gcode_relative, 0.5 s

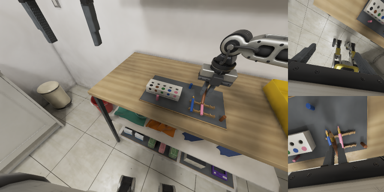R 480 -205 100, 2 -1 -100, -26 -96 0, 10. L 355 220 339, 0 0 -100, 0 -100 0, 110. Base. Camera 119 13 420, 68 11 -73, 16 -99 0

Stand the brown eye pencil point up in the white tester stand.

T1 G91 G1 X27.1 Y63.8 Z21.1 A-5.5 B-19.2 C0.8 S0.0
